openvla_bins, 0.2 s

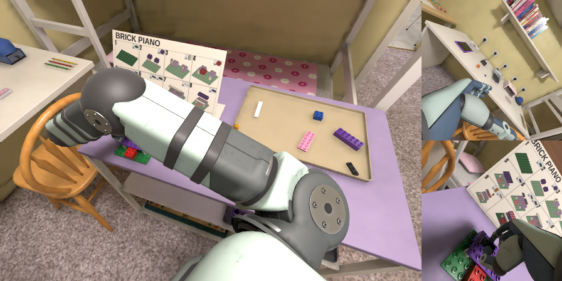R -291 -19 673, 0 60 80, 33 -75 57, 5, tips 15 26 90, 15 50 92, 5 37 53, -8 36 48. L -505 168 287, -16 -84 52, 94 -28 -17, 81, tips 13 10 103, 18 -89 104, 3 -89 105, -11 -90 102. Base. Head -47 53. Camera 589, 0 -60 -80

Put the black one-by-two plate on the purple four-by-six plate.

128 131 132 128 128 128 0 128 128 128 128 128 128 128 128 128 128 128 128 128 128 128 128 128 128 255 128 128 128 128 128 128 128 128 128 128 128 128 128 128 128 128 128
